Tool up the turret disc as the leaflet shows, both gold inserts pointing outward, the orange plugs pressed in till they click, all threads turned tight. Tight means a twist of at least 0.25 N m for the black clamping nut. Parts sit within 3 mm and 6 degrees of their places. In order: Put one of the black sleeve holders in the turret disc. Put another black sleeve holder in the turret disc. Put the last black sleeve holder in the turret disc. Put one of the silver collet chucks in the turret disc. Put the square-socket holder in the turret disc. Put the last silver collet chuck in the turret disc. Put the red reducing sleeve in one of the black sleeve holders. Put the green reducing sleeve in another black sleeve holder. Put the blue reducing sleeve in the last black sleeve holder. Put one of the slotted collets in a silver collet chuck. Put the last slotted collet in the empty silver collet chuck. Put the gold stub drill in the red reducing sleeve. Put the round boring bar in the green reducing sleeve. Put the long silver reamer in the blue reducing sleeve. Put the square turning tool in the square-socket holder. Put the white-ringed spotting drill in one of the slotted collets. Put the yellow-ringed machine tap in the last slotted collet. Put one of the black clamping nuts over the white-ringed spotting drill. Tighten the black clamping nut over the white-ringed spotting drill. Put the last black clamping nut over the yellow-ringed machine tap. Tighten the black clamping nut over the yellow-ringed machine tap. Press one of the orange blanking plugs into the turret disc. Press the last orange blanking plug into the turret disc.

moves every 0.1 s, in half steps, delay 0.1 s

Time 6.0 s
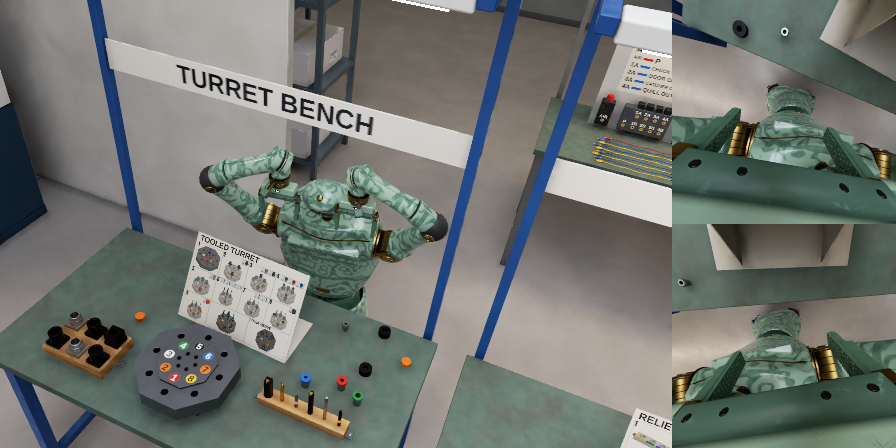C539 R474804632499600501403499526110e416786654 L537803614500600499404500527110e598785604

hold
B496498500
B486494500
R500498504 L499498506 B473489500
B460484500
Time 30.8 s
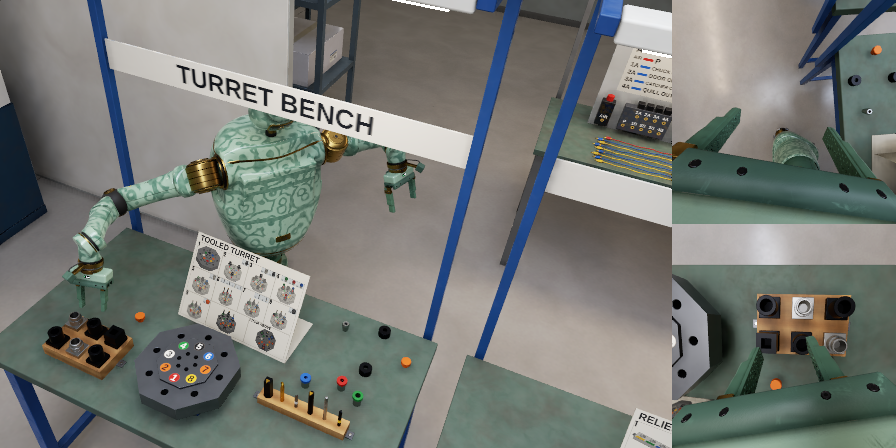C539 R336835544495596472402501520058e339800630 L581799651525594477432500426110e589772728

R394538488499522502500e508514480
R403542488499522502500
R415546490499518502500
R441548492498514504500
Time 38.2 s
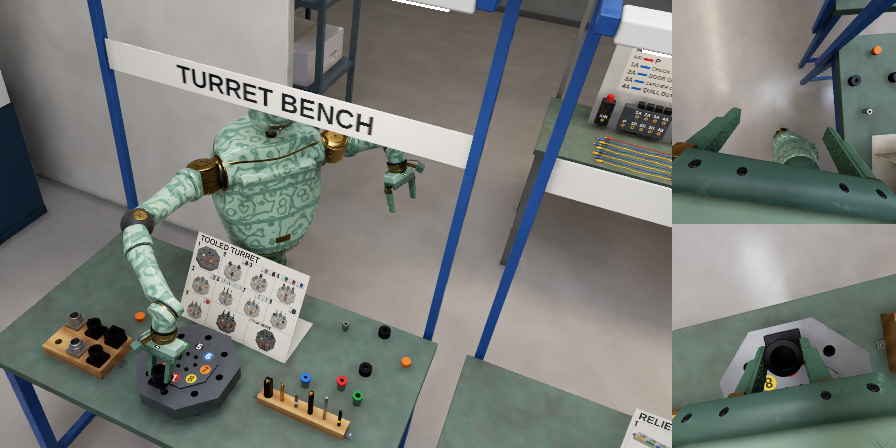C539 R403840491488596473409500542042e377768568 L581799650525594477432500426110e589772728

R509504496503498499500
R506508497
R502508501
R499512502
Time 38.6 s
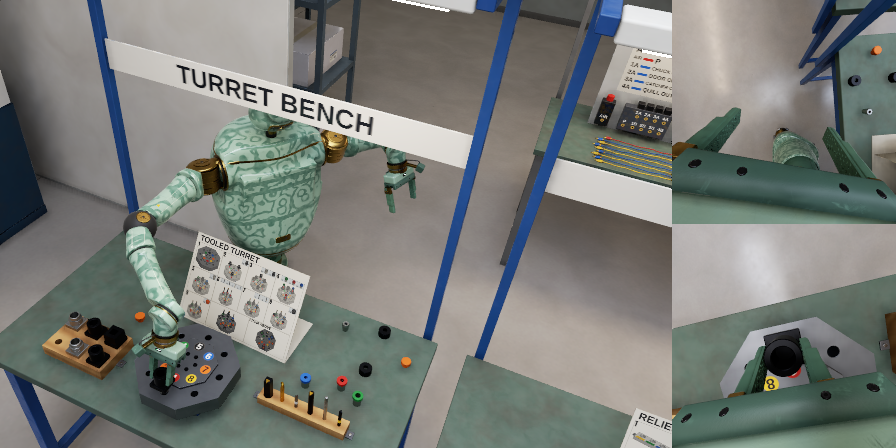C539 R405843490489596474409500541042e379770567 L581799650525594477432500426110e589772728

R501516503
R501522503
R501524503
R499524502
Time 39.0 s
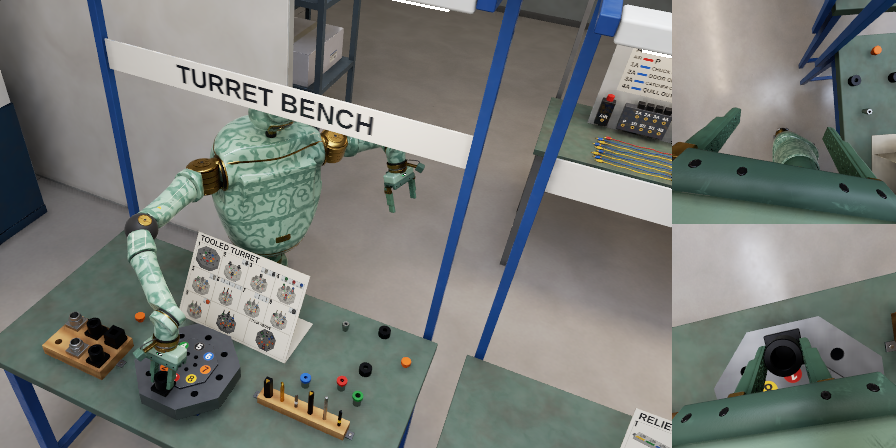C539 R405848490489596474409500541042e380772566 L581799650525594477432500426110e589772728

R499518502
R499512502
R501504503
R501500503
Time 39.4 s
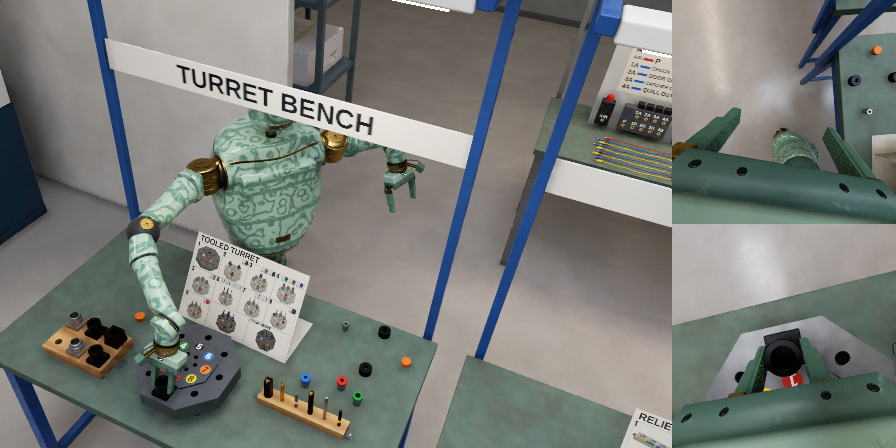C539 R405851490489596474409500541042e381774566 L581799651525594477432500426110e589772728

hold
hold
R500496500500500500500
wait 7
R499498502500500500516
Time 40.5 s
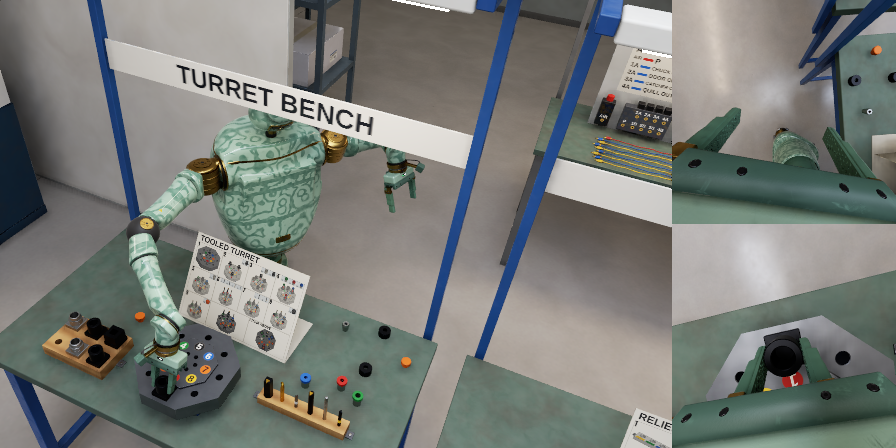C539 R405851490489596474409501541042e381774566 L581799650525594477432500426110e589772728

R500500500
R500502500
hold
hold
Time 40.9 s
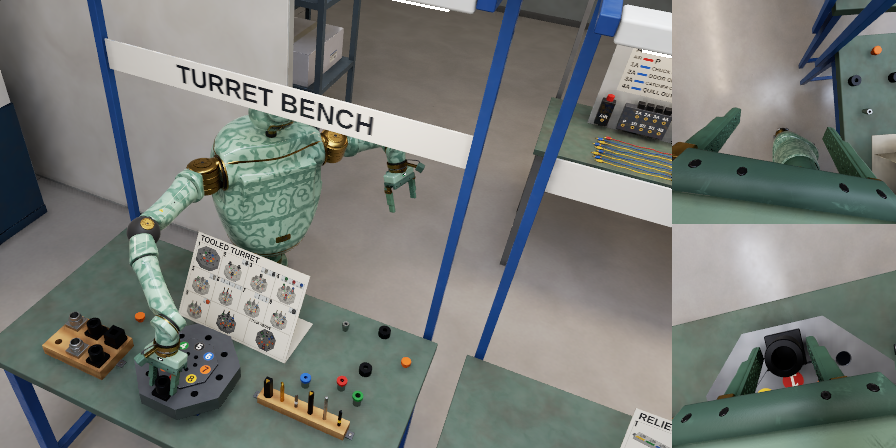C539 R405852490489596474409501541058e381774566 L581799651525594477432500426110e589772728

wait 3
R499500502
hold
hold
R501494503
R501470503
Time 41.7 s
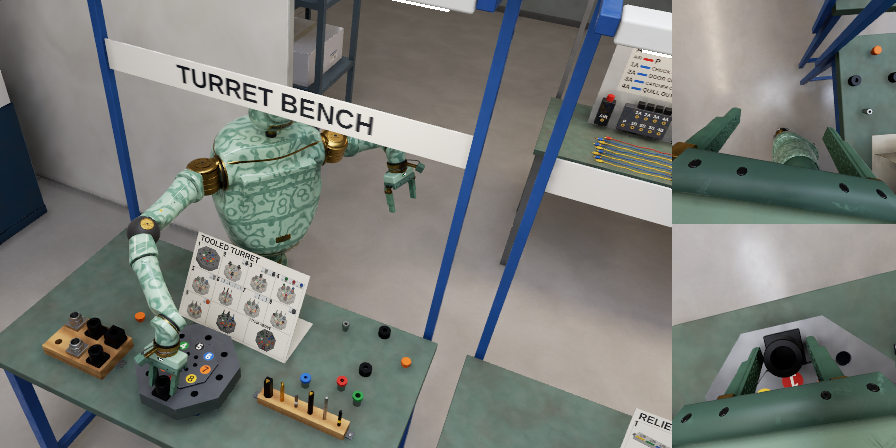C539 R405852490489596474409501541058e381774566 L581799651525594477432500426110e589772728

R495442504
R476430519504500497500
R455438540506500497500
R434464558508500497500
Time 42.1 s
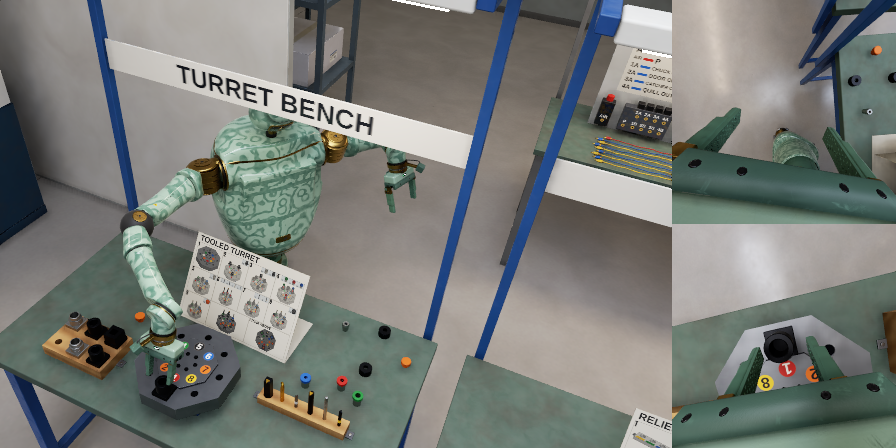C539 R400839494490596476409501541058e373769570 L581799650525594477432500426110e589772728

R420490571511500497500
R412506578511500497500
R412510578511500497500
R414512579511500497500
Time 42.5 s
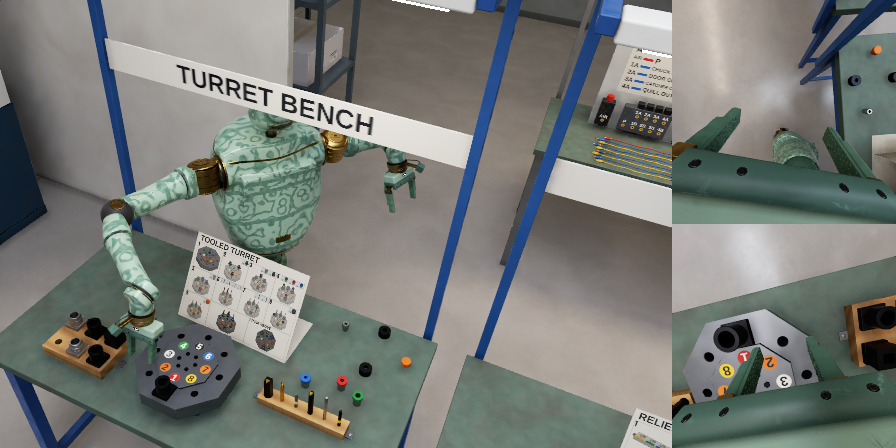C539 R383839509493598482408501540058e355771584 L581799651525594477432500426110e589772728

R413510581511500497500
R411510580511500497500
R410512577511500497500e452528579
R412512578511502497500e459534580
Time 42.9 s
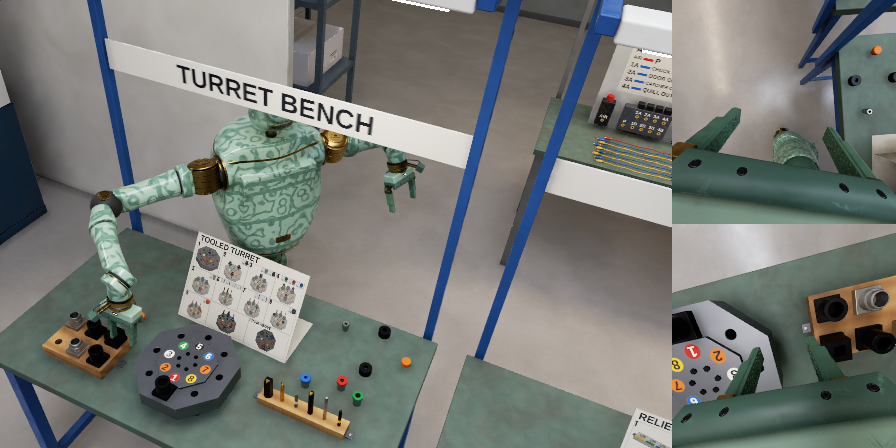C539 R365841525495599488408500540058e343776600 L581799651525594477432500426110e589772728

R414512579511502497500
R413512581511500497500
R412514578511500497500
R418520572511500497500e484520561
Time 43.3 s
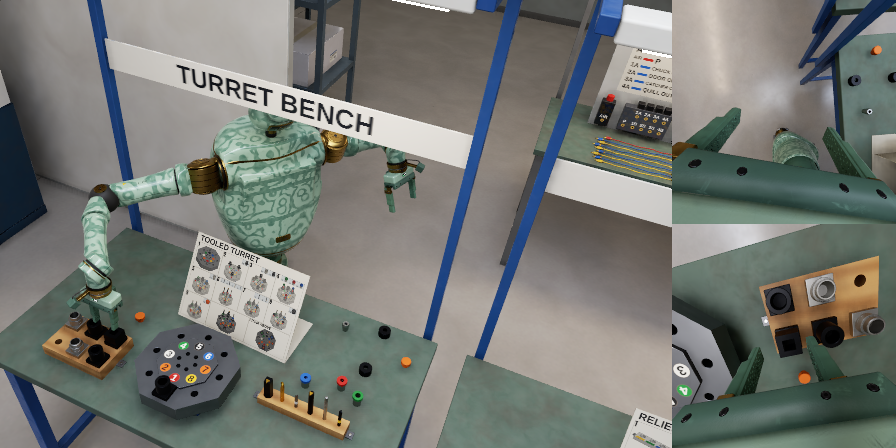C539 R348843541498600494408501540058e337782616 L581799651525594477432500426110e589771728

R427528566511500497500e489520551
R451536547e495520531
R473538526504500500500
R488526510
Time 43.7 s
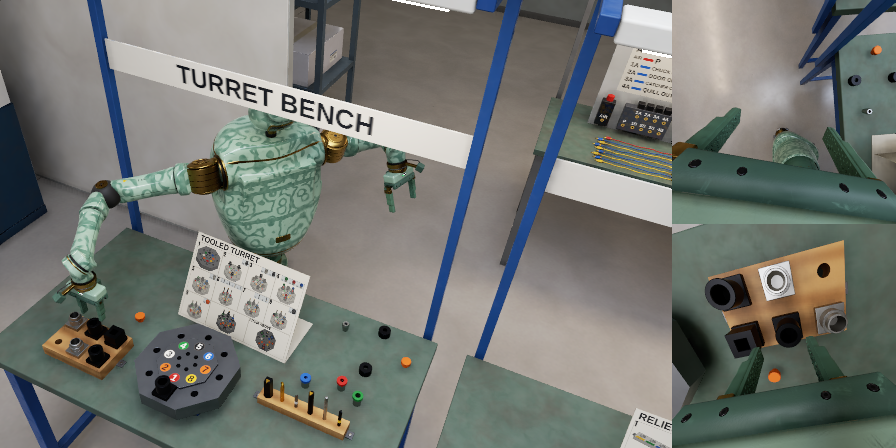C539 R337850551500600499408500540058e336786624 L580799651525594477432500426110e589772728

hold
R500500500
hold
R500502500
R499518497500502500500
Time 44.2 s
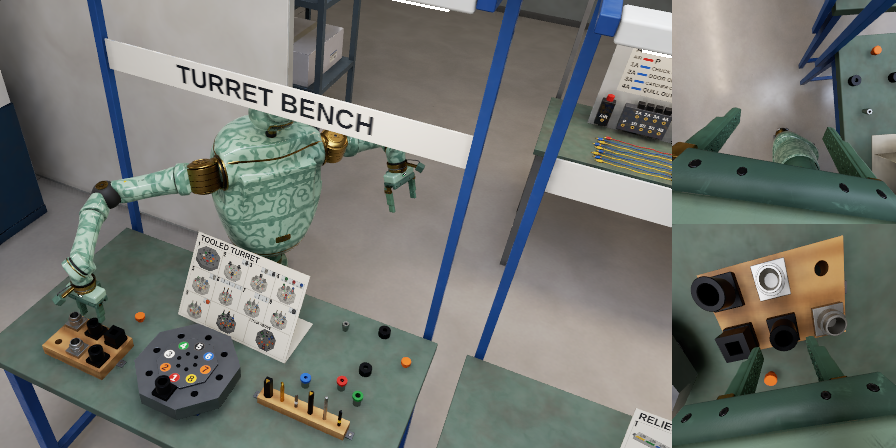C539 R336852552500600500408500540058e336786624 L581799651525594477432500426110e589772728

R497534496
R497546496
R498548499e505514491
R500542500
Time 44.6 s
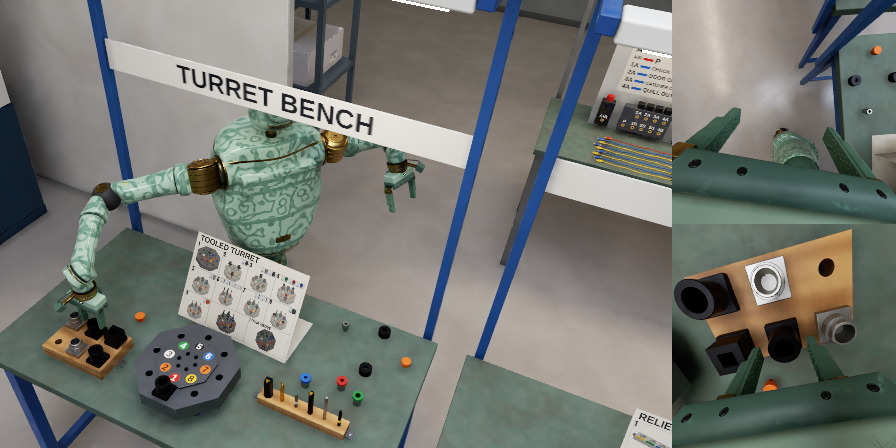C539 R336860551500600500409500541058e336787621 L581799651525594477432500426110e589772728

R500532500
R500518500
hold
hold
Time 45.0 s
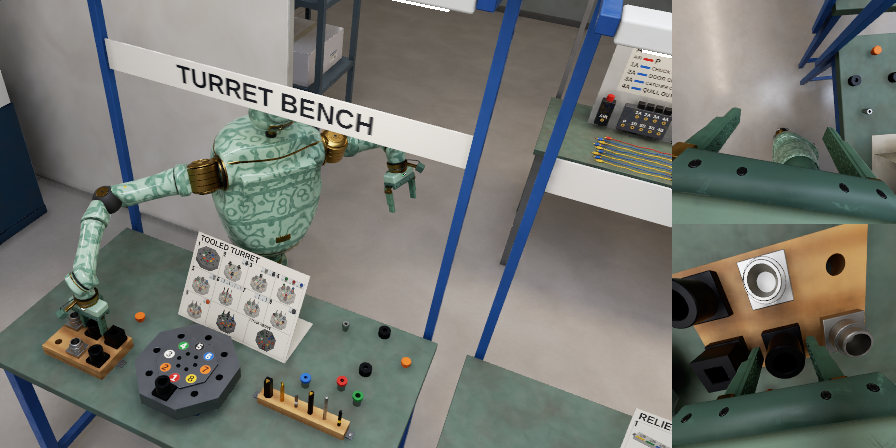C539 R336865551500600500409500541058e337788620 L581799651525594477432500426110e589772728

hold
R499498502501500498460
R500498500501500498460
R500500500500500500460
R500500500500500500490
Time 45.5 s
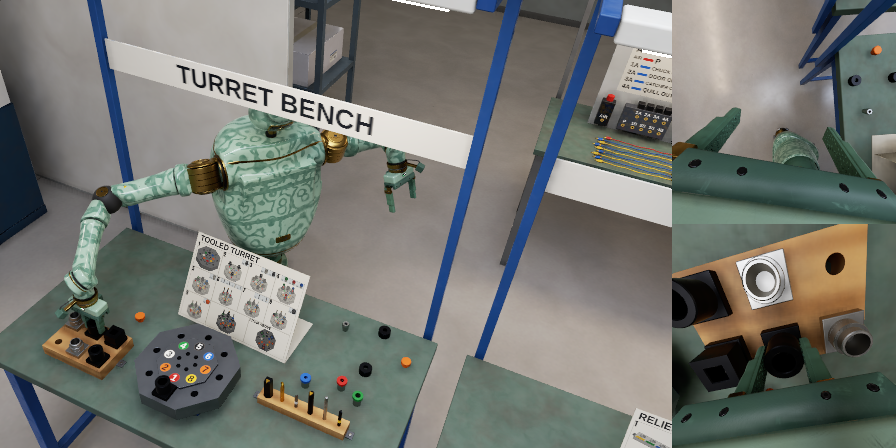C539 R336865551501600500409500541042e337788620 L580799651525594477432500426110e589772728

R500500500500500500490
R500500500500500500490
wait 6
R501500498
hold
hold
R501470498
R501438498e495492513
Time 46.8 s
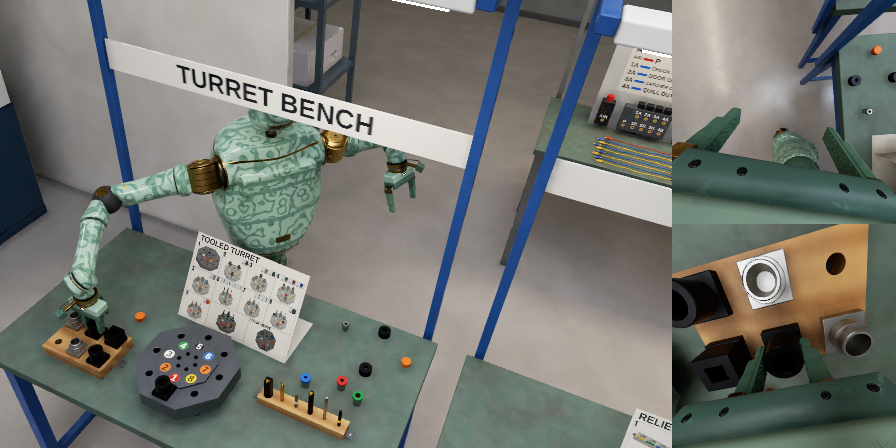C539 R336863551501600500409501541042e337788621 L580799650525594477432500426110e589772728

R505408498499492502500e494490515
R516398499499482502500e494484511
R548410494500474500500e497480496
R582438489500470500500e500482487
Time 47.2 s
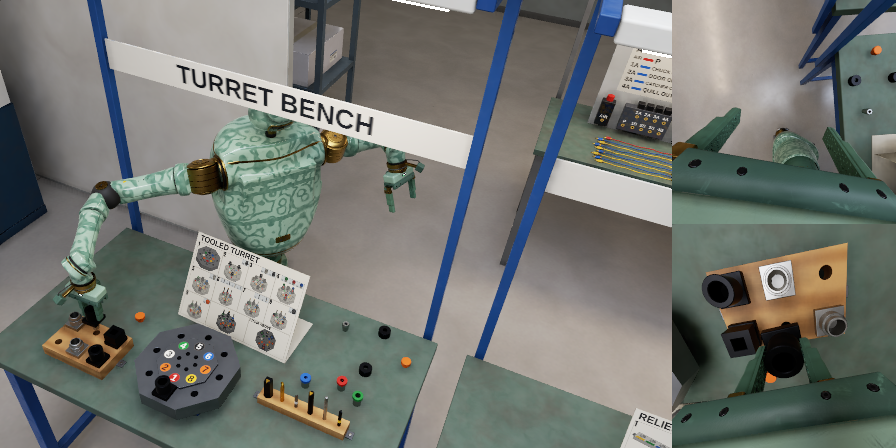C539 R340845551500600500405500531042e336785623 L580799651525594477432500426110e589772728

R606460483500468500500e504482471
R614472485500468500500e508482459
R617474484501468498500e512482450
R616476486501468498500e516484447
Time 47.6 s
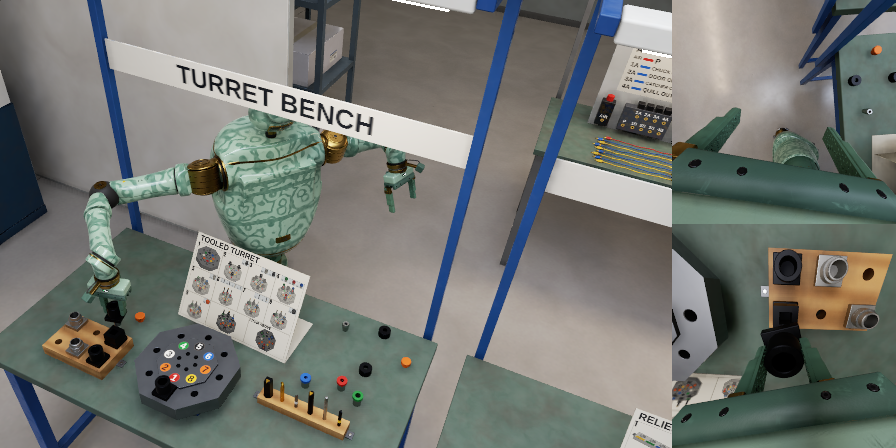C539 R362839547499600500400499509042e337781616 L580799650525594477432500426110e589772728

R616480486500468500500
R614482485498468499500
R617482484498468499500
R614482485498470499500
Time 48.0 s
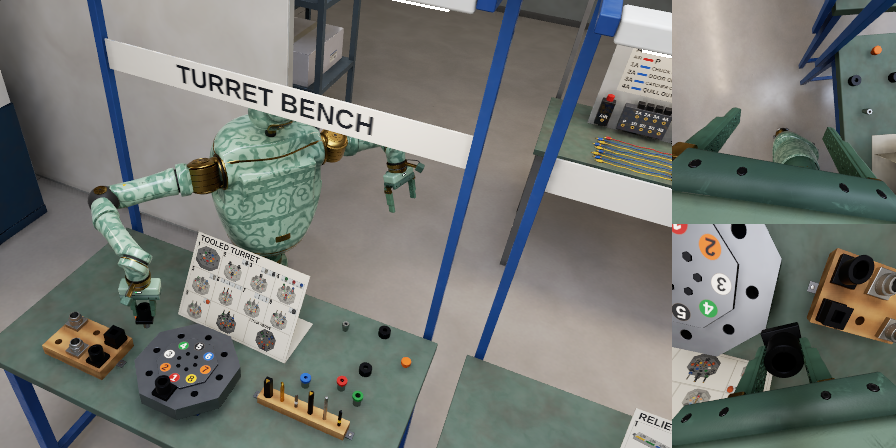C539 R386836544499600500401499486042e342776602 L580799650525594477432500426110e589771728

R608490486500470500500
R596502489500472500500
R567518492501480498500
R536530496499488497500
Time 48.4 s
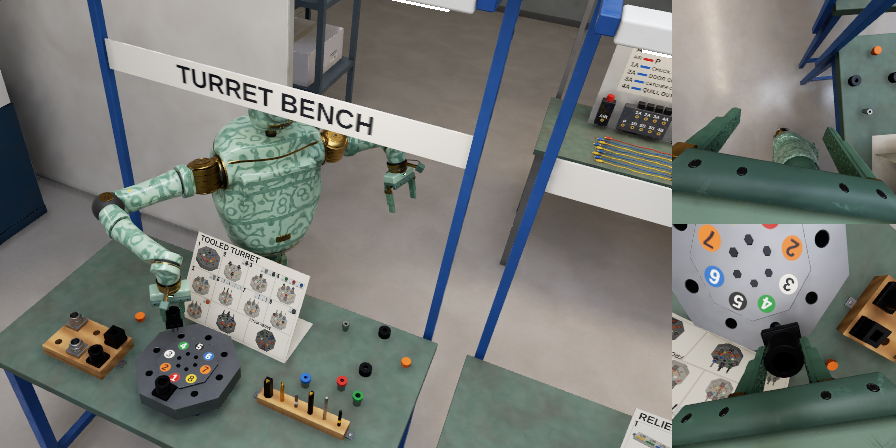C539 R405838542499600500405499467042e351772589 L581799650525594477432500426110e589771728

R512522499498494499500
hold
hold
hold
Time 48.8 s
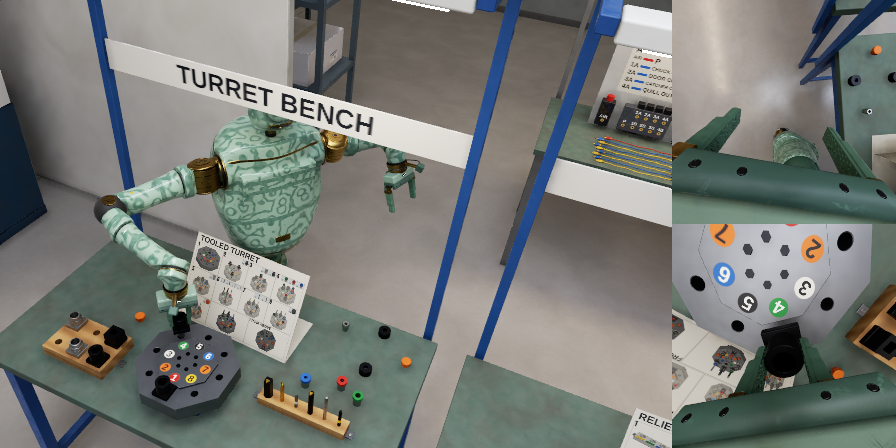C539 R407841542499600500406499465042e352772587 L581799650525594477432500426110e589771728

hold
hold
R498494499
hold
R499494502
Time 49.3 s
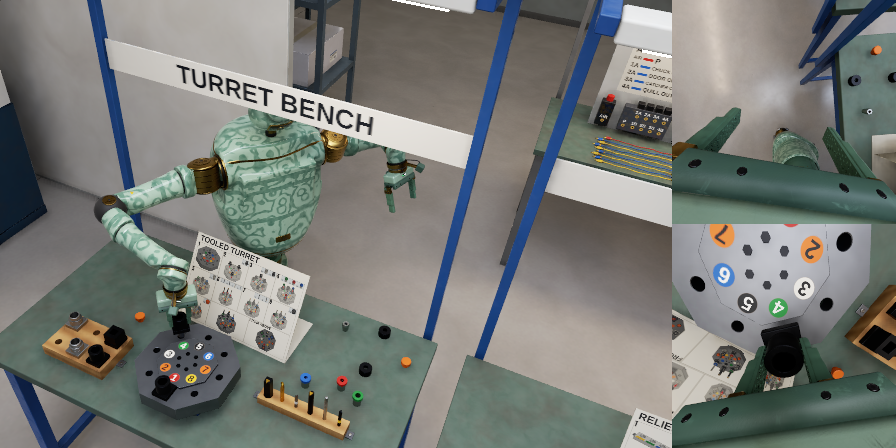C539 R406841541499600500406499465042e352772587 L581799650525594477432500426110e589771728

hold
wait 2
R498500504503500499500
R495504506504500497500
R495508506
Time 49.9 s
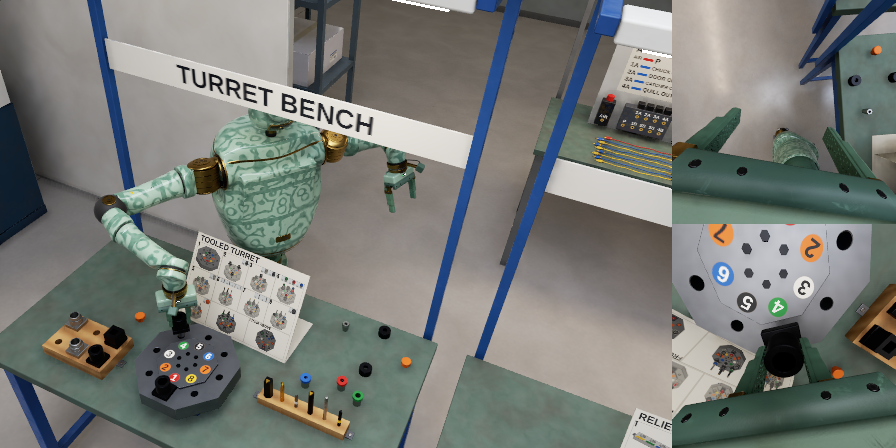C539 R406842542500600501406501465042e352772588 L581799650525594477432500426110e589771728

R498510504
R501512503
R499516502
R500522500
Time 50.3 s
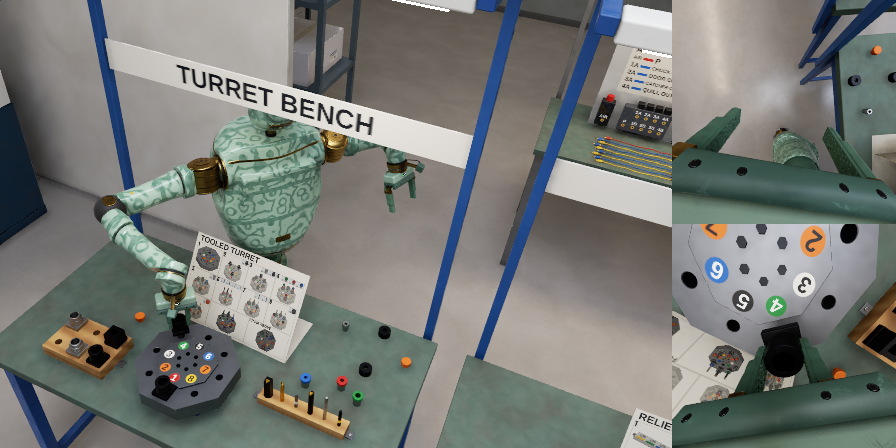C539 R406845542500600501406501465042e352773588 L581799650525594477432500426110e589771728

R500526500
R502524501
R501520503
R499512502
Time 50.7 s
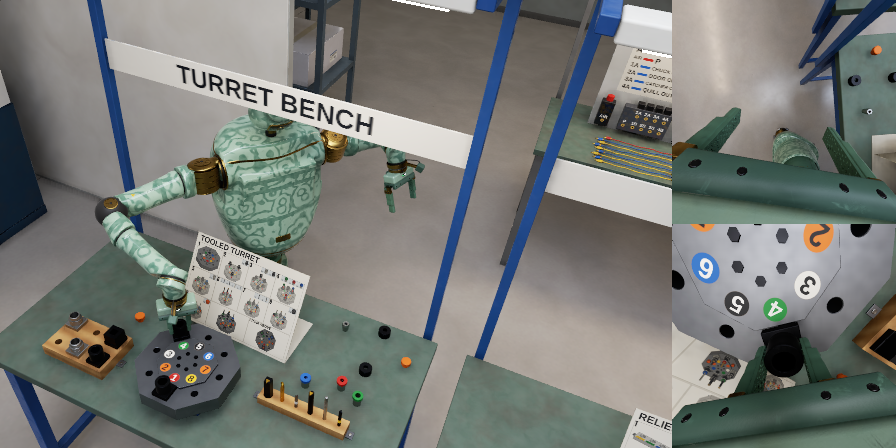C539 R406851542500600501406501465042e353774586 L580799650525594477432500426110e589771728

R499506502
hold
hold
hold
R500496500
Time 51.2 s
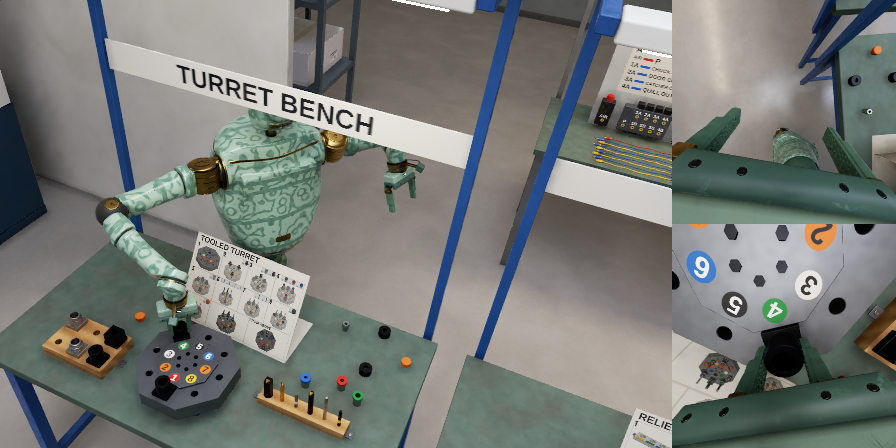C539 R406852542500600501406501465042e353774586 L581799651525594477432500426110e589771728

hold
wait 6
R499500502500500500516
hold
R499502502
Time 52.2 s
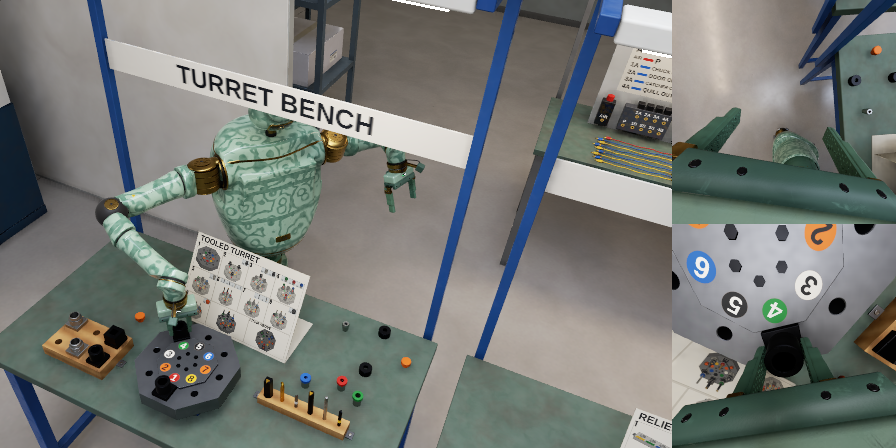C539 R406852542500600501406501465058e353774586 L581799651525594477432500426110e589771728

hold
hold
hold
R501472503
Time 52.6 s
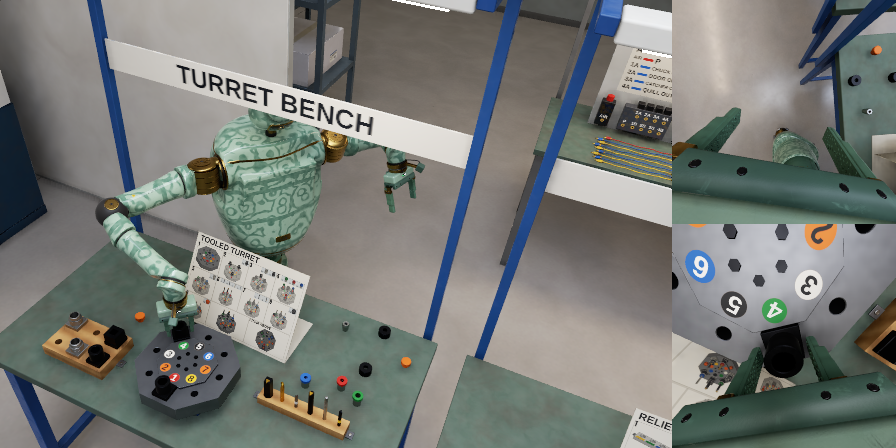C539 R406852542500600501406501465058e353774586 L581799651525594477432500426110e589771728

R497444501
R476432494500508500500
R449438485500516500500
R422464477500522500500
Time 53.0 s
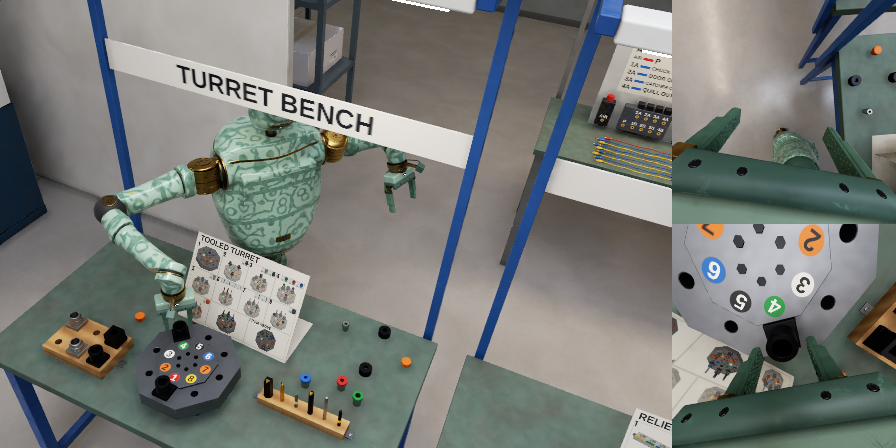C539 R403842541501600501405501468058e349773591 L581799651525594477432500426110e589771728

R402490472499526502500
R393508472501528503500
R393512472501528503500
R393514472499526502500
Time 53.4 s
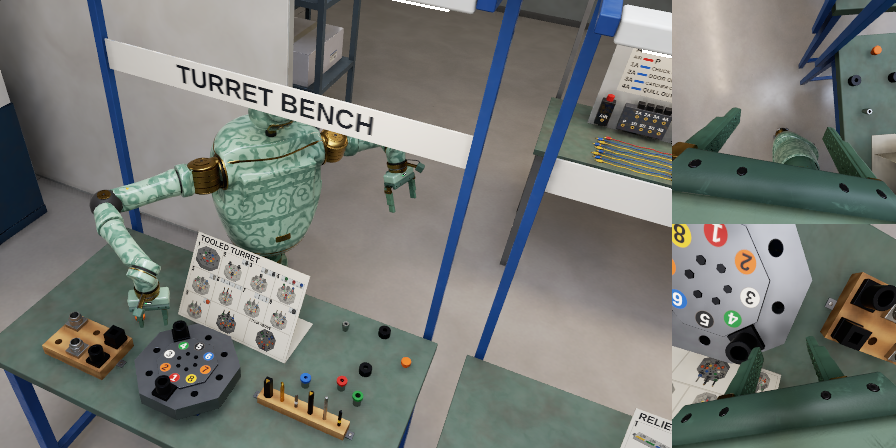C539 R383840536501600501401501486058e345774597 L581799651525594477432500426110e589771728

R395514472499526502500
R395516472499526502500
R398518472499526502500
R406522474499526502500
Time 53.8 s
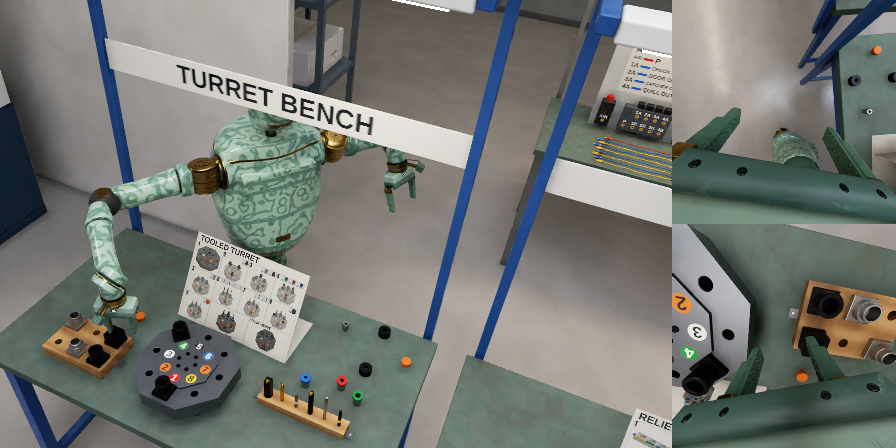C539 R361843530501600501400501505058e344775599 L581799651525594477432500426110e589771728

R417530477498524504500
R443536484496518503500
R469538491497510501500
R486526497499504502500
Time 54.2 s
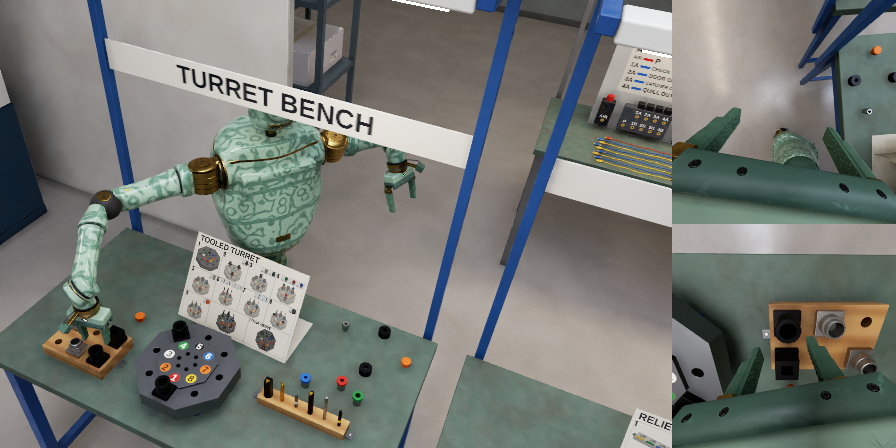C539 R347850526500600500402500520058e346775595 L580799651525594477432500426110e589771728

hold
R500500500
hold
hold
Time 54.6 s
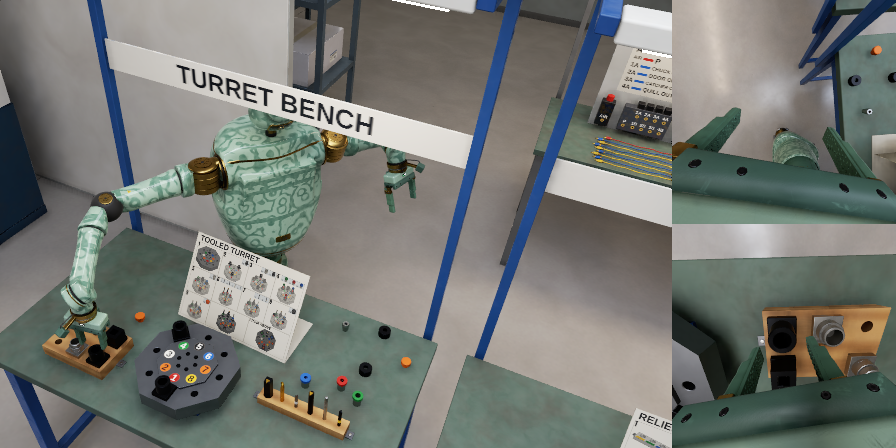C539 R346852525500600500402500521058e347775595 L581799651525594477432500426110e589771728

hold
R503516499498502499500
R504534497498504499500
R502546496
R499546497500502500500
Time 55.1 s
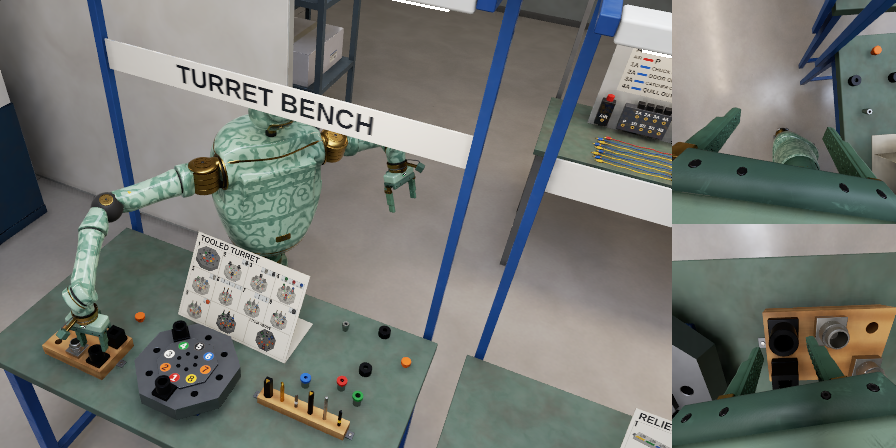C539 R346857525500600500403500523058e348776592 L581799651525594477432500426110e589771728

R500540500
R500530500
R499516502
R500506500
